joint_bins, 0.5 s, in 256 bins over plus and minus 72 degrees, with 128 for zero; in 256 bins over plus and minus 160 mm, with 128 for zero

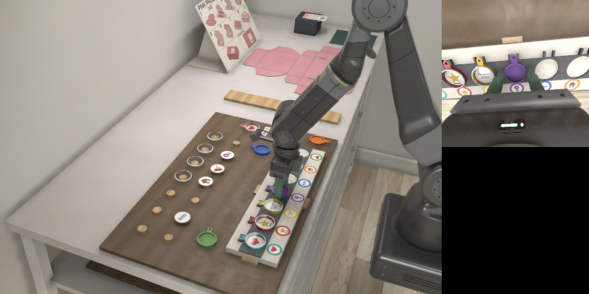R joints -7 37 110 0 32 8, 439 -21 45, 1 0 -100, -2 -100 0, 49. Torso joints 447. Base. Camera 223 1006 886, 30 -77 -56, -93 -37 2

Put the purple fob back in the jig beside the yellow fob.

128 128 128 128 129 129 148 128 128 128 128
